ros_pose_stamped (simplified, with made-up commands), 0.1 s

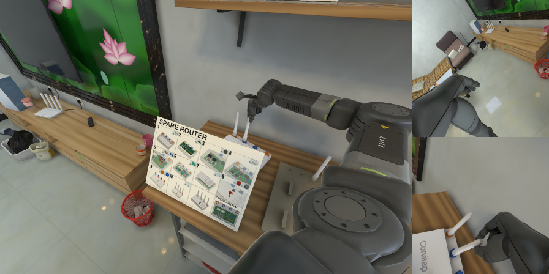R 441 -643 180, 2 -2 -100, 77 -64 3, 0, tips 11 37 124, 17 56 126, 7 44 70, -9 40 63, -21 40 57. L 296 417 426, 0 0 -100, -98 -17 0, 96, tips 15 12 123, 21 -106 124, 4 -106 125, -13 -107 122, -28 -104 102. Base. Head -39 40. Camera 66 -55 639, 58 -48 -66, -63 -77 1
right_pose: {position: {x: 0.4412, y: -0.6433, z: 0.1798}, orientation: {x: 0.904, y: 0.427, z: 0.006, w: 0.015}}
right_gripper: {position: 0.0000}
right_thumb: {thumb_x: 0.0114, thumb_y: 0.0365, thumb_z: 0.1242}
right_index: {index_x: 0.0172, index_y: 0.0562, index_z: 0.1256}
right_middle: {middle_x: 0.0068, middle_y: 0.0444, middle_z: 0.0698}
right_ring: {ring_x: -0.0094, ring_y: 0.0403, ring_z: 0.0633}
right_little: {little_x: -0.0214, little_y: 0.0400, little_z: 0.0567}
left_pose: {position: {x: 0.2956, y: 0.4170, z: 0.4257}, orientation: {x: -0.766, y: 0.643, z: -0.001, w: 0.000}}
left_gripper: {position: 0.0960}
left_thumb: {thumb_x: 0.0151, thumb_y: 0.0120, thumb_z: 0.1231}
left_index: {index_x: 0.0211, index_y: -0.1057, index_z: 0.1242}
left_middle: {middle_x: 0.0040, middle_y: -0.1062, middle_z: 0.1253}
left_ring: {ring_x: -0.0125, ring_y: -0.1069, ring_z: 0.1215}
left_little: {little_x: -0.0281, little_y: -0.1044, little_z: 0.1022}
base: {forward: 0.0000, left: 0.0000, turn_left: 0.000}
head: {pan: -0.686, tilt: 0.700}

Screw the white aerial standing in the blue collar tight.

right_pose: {position: {x: 0.4414, y: -0.6427, z: 0.1800}, orientation: {x: 0.904, y: 0.427, z: 0.006, w: 0.015}}
right_thumb: {thumb_x: 0.0154, thumb_y: 0.0345, thumb_z: 0.1242}
right_index: {index_x: 0.0162, index_y: 0.0582, index_z: 0.1256}
right_middle: {middle_x: 0.0068, middle_y: 0.0444, middle_z: 0.0690}
right_ring: {ring_x: -0.0094, ring_y: 0.0403, ring_z: 0.0635}
right_little: {little_x: -0.0212, little_y: 0.0400, little_z: 0.0567}
left_pose: {position: {x: 0.2953, y: 0.4169, z: 0.4258}, orientation: {x: -0.766, y: 0.643, z: -0.002, w: 0.000}}
base: {forward: -0.0001, left: -0.0001, turn_left: 0.000}
